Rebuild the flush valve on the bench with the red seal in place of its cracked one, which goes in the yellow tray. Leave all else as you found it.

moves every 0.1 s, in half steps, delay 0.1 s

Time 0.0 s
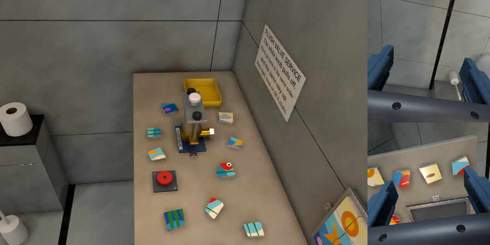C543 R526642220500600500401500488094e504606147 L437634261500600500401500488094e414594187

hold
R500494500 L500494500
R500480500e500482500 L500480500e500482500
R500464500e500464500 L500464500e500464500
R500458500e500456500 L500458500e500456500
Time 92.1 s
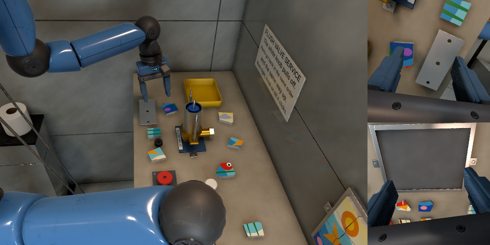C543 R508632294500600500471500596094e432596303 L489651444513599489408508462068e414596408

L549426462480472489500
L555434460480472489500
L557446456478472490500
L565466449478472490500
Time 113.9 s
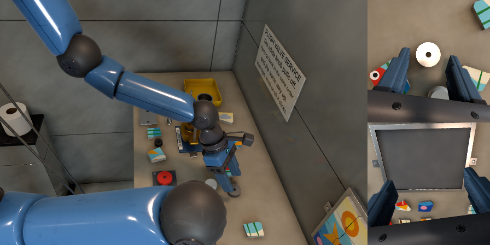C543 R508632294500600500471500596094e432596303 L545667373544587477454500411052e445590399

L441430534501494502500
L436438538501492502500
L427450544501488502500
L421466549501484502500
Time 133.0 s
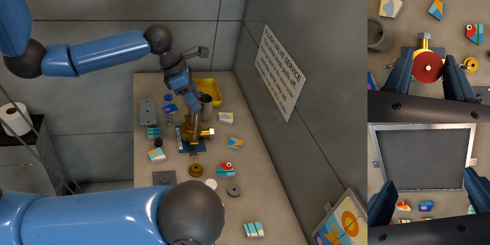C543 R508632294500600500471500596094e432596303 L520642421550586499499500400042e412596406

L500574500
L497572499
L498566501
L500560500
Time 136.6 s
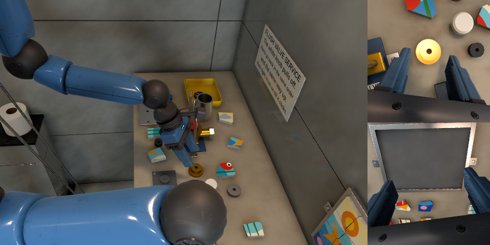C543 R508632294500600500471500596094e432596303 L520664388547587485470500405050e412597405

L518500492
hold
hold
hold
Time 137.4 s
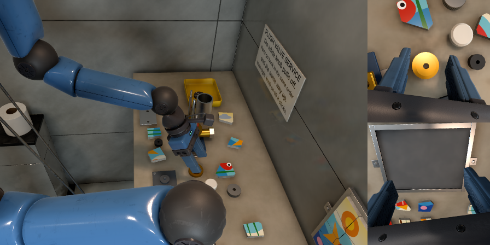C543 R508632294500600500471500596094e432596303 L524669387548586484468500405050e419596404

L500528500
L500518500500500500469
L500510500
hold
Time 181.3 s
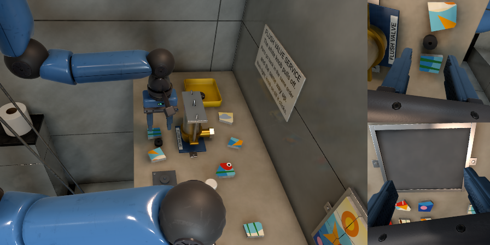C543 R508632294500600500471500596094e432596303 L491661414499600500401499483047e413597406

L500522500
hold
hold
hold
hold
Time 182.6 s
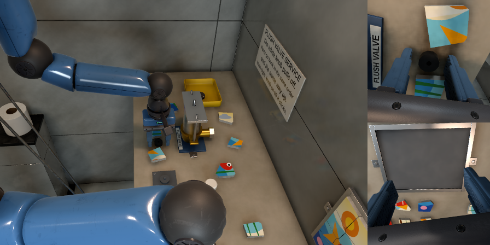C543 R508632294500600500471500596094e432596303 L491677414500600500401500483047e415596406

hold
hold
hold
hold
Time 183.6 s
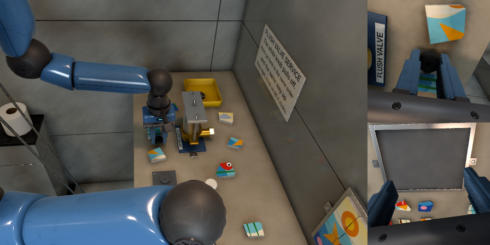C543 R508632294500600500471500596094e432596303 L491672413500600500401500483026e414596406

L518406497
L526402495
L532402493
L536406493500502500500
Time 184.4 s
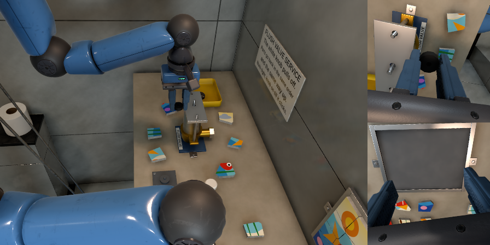C543 R508632294500600500471500596094e432596303 L508633410500600500401500484026e428595406

L560510488
L538514493
L516510497
hold
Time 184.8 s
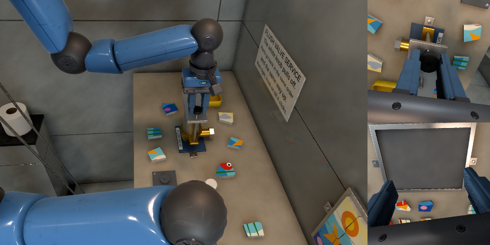C543 R508632294500600500471500596094e432596303 L519635408500600500401500485026e440591406

hold
hold
L502502499
L502506499
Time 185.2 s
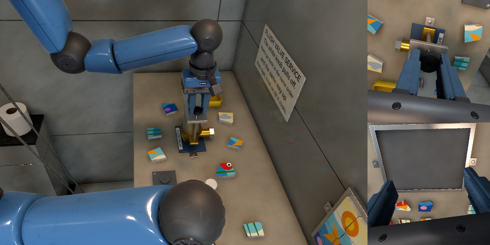C543 R508632294500600500471500596094e432596303 L519635408500600500401500485026e440591406

L502510499
L500514500
L498514501
L500516500
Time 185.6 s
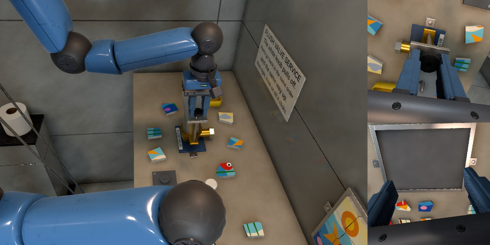C543 R508632294500600500471500596094e432596303 L519638408500600500401500485026e440591406

L500508500
L500502500
hold
hold
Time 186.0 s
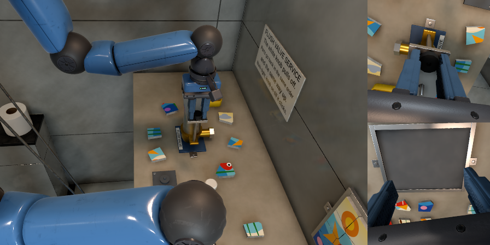C543 R508632294500600500471500596094e432596303 L519639408500600500401500485026e440592406

L500500500500522500500
L500500500500550500500
L500500500500578500500
L500502500500598500500
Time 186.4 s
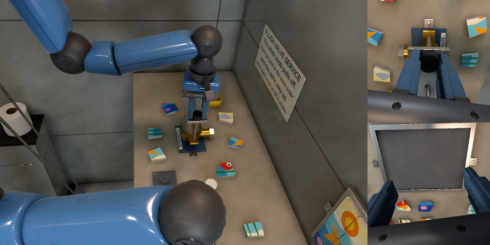C543 R508632294500600500471500596094e432596303 L519639408500600500402500520026e440592406

L500502500500606500500
L500502500500608500500
L500502500500610500500
L500502500500610500500
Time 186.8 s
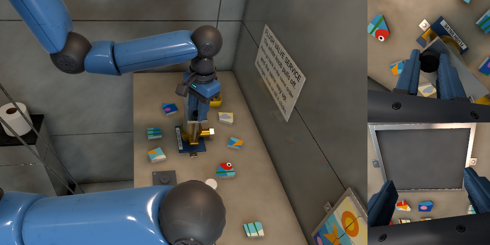C543 R508632294500600500471500596094e432596303 L519639408500600500440500580026e440591406

L500502500500608500500
L500502500500608500500
L500502500500610500500
L500502500500610500500
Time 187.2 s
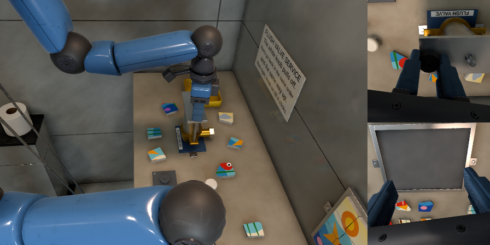C543 R508632294500600500471500596094e432596303 L519639408500600500519500598026e440591406

L500502500500608500500
L500502500500608500500
L500502500500610500500
L500502500500608500500
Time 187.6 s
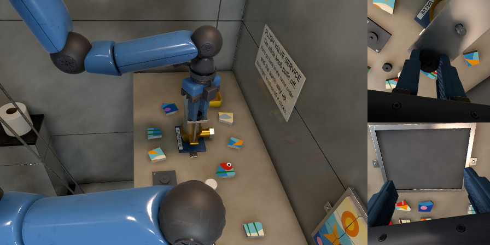C543 R508632294500600500471500596094e432596303 L519639407500600500585500552026e440591406

L500502500500608500500
L500502500500610500500
L500502500500610500500
L500502500500608500500
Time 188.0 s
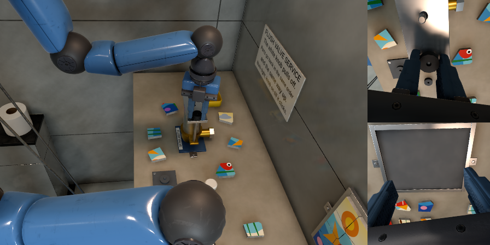C543 R508632294500600500471500596094e432596303 L519639407500600500592500462026e440591406

L500502500500608500500
L500502500500606500500
L500502500500586500500
L500502500500562500510
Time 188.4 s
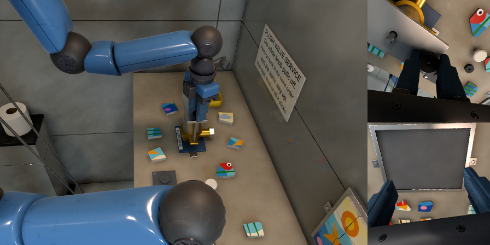C543 R508632294500600500471500596094e432596303 L519639407500600500547500412026e440591406

L500502500500538500500
L500502500500518500500
L500502500500508500500
hold
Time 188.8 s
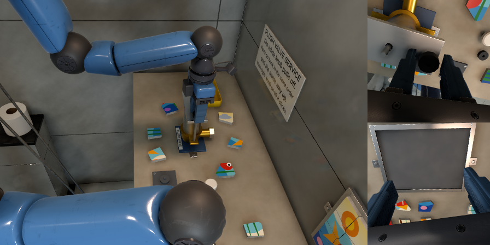C543 R508632294500600500471500596094e432596303 L519639407500600500523500403036e440591406

hold
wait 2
L500498500500476500500
L500498500500450500500
L500500500500426500500
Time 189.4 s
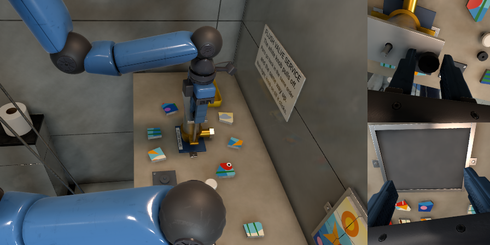C543 R508632294500600500471500596094e432596303 L519639407500600500530500405036e440591406

L500500500500404500500
L500500500500396500500
L500498500500394500500
L500498500500394500500
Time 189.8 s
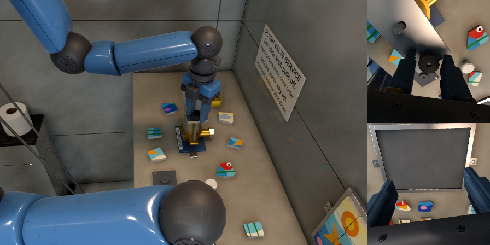C543 R508632294500600500471500596094e432596303 L519639408500600500588500453036e440591406

L500500500500394500500
L500500500500394500500
L500500500500394500500
L500498500500392500500
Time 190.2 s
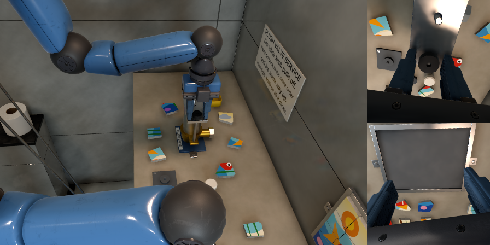C543 R508632294500600500471500596094e432596303 L519639408500600500598500522036e440592406

L498498501500392500500
L498500501500394500500
L500500500500394500500
L500500500500394500500
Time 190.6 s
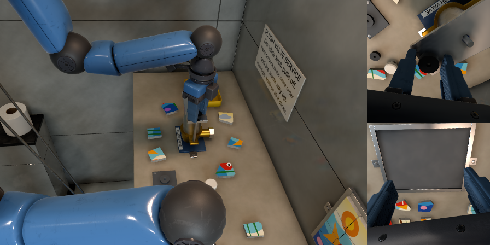C543 R508632294500600500471500596094e432596303 L519639408500600500550500586036e440592406

L500500500500394500500
L499500498500394500500
L499498498500394500500
L500498500500394500500
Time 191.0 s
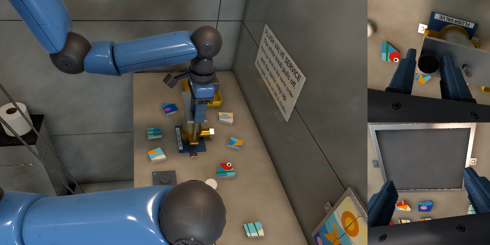C543 R508632294500600500471500596094e432596303 L519639407500600500472500596036e440592406

L500500500500394500500
L500500500500392500500
L500498500500394500500
L500498500500394500500
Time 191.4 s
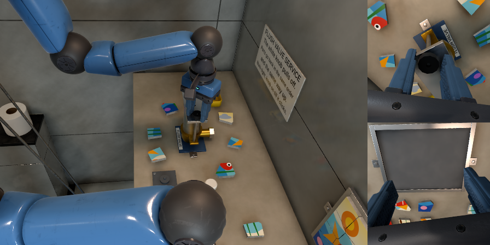C543 R508632294500600500471500596094e432596303 L519639407500600500407500536036e440591406

L500500500499394498500
L500500500499394498500
L498500501500394500500
L500498500500392500500
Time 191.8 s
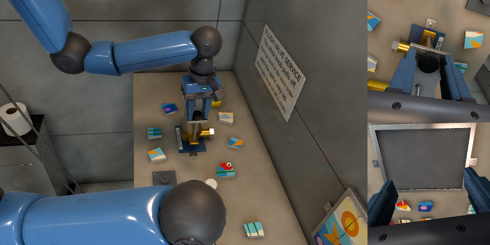C543 R508632294500600500471500596094e432596303 L519639407500600500410500457036e440592406

L500498500500396500500
L500500500500416500500
L500500500500440500480
L500500500500464500500
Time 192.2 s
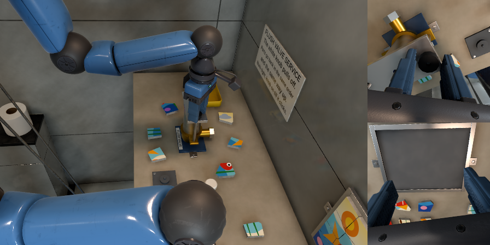C543 R508632294500600500471500596094e432596303 L519639408500600500459500409036e440591406

L500498500500482500500
L500498500500492500500
hold
hold
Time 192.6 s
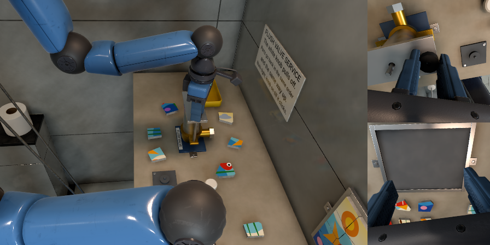C543 R508632294500600500471500596094e432596303 L519639408500600500471500404026e440591406

hold
hold
L500500500500524500500
L500500500500550500500
L500500500500576500500
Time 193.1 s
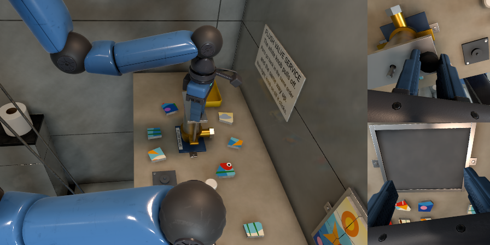C543 R508632294500600500471500596094e432596303 L519639408500600500454500411026e440591406

L500500500500596500500
L500500500500604500500
L500500500500606500500
L500500500500606500500
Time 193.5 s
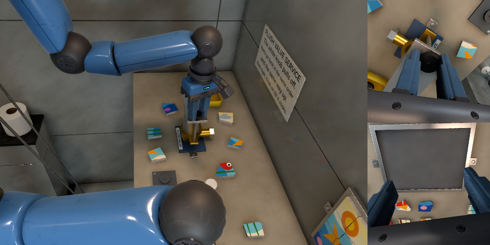C543 R508632294500600500471500596094e432596303 L519639408500600500409500458026e440591406

L500500500500606500500
L500500500500606500500
L500500500500606500500
L500500500500606500500
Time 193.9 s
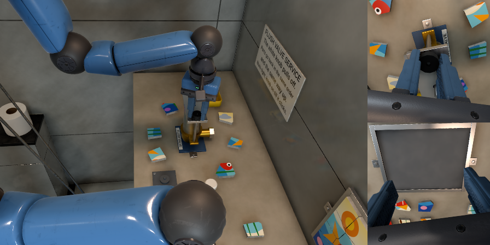C543 R508632294500600500471500596094e432596303 L519639408500600500411500547026e440592406

L500500500500608500500
L500500500500608500500
L500500500500606500500
L500500500500606500500
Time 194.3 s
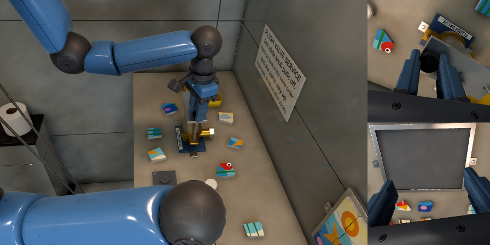C543 R508632294500600500471500596094e432596303 L519639408500600500474500596026e440592406

L500500500500606500500
L500500500500606500500
L500500500500608500500
L500500500500608500500
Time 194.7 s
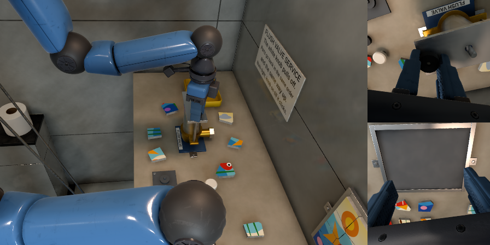C543 R508632294500600500471500596094e432596303 L519639408500600500543500590026e440592406

L500500500500606500500
L500500500500606500500
L500500500500606500500
L500500500500606500500
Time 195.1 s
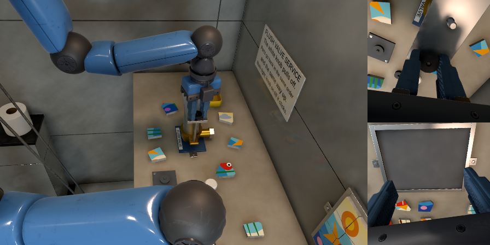C543 R508632294500600500471500596094e432596303 L519639408500600500595500530026e440591406

L500500500500608500500
L500500500500608500500
L500500500500606500500
L500500500500606500500
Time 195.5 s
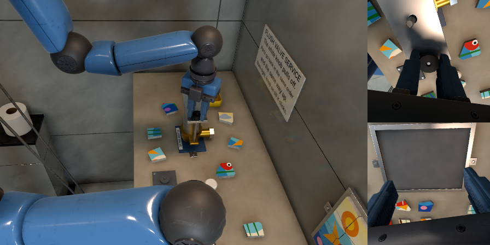C543 R508632294500600500471500596094e432596303 L519639408500600500587500451026e440591406

L500500500500602500500
L500500500500584500500
L500500500500562500510
L500500500500538500500
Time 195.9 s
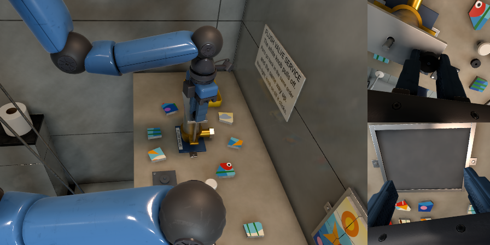C543 R508632294500600500471500596094e432596303 L519639408500600500536500407026e440591406

L500500500500518500500
hold
L500500500500502500500
hold
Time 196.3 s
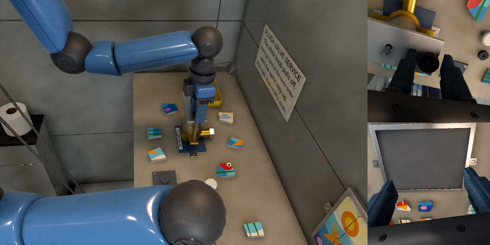C543 R508632294500600500471500596094e432596303 L519639408499600500523500403036e440591406

hold
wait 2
L500500500499476498500
L500500500499450498500
L498500501500426500500
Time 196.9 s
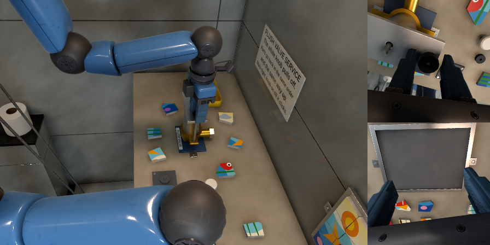C543 R508632294500600500471500596094e432596303 L519639408500600500535500406036e440591406

L498498501500404500500
L500498500500396500500
L500500500500394500500
L499500498500394500500
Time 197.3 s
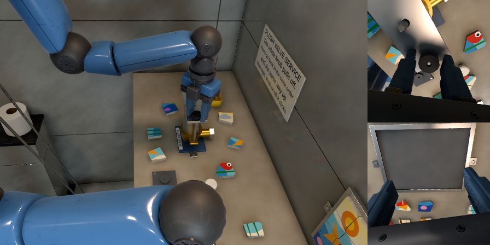C543 R508632294500600500471500596094e432596303 L519639408500600500588500453036e440592406

L499500498500394500500
L500500500500392500500
L500500500500394500500
L500500500500394500500
